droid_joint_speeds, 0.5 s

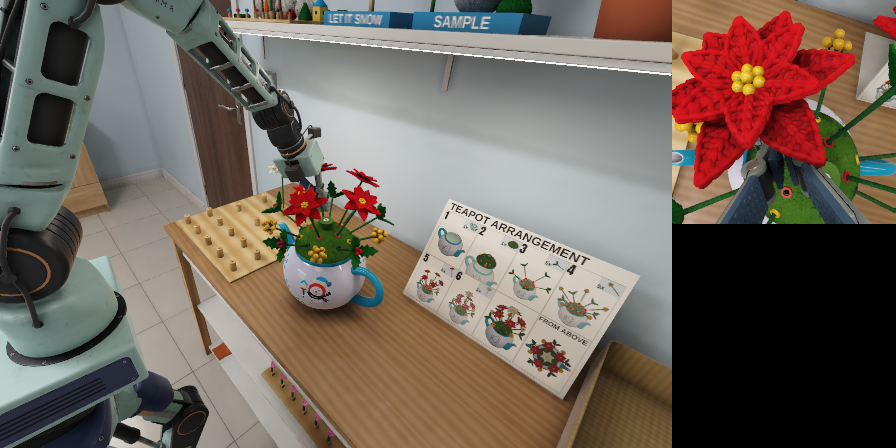R joints 14 21 29 114 -40 26 11, 575 77 263, 45 -2 -90, 50 -82 27, 2. Torso joints 386. Base. Camera 136 -513 666, 54 65 -53, 78 -62 4

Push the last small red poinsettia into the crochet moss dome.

[0.06, 0.01, 0.08, 0.00, -0.09, 0.02, 0.07, 0.88, 0.001, 0.000, 0.000, 0.000]
